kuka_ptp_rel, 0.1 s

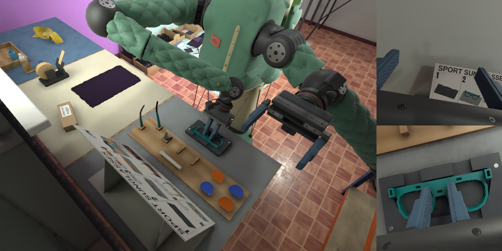R joints 104 -4 -107 126 64 -87 -52, 457 229 27, 52 4 -85, 9 -100 1, 23. L joints 6 69 27 139 42 -62 -138, 625 496 394, 100 2 -9, 2 -100 0, 110. Torso joints 463. Camera 922 553 719, -48 -45 -75, -73 69 5

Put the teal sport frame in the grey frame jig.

R: GRIP(31.6)
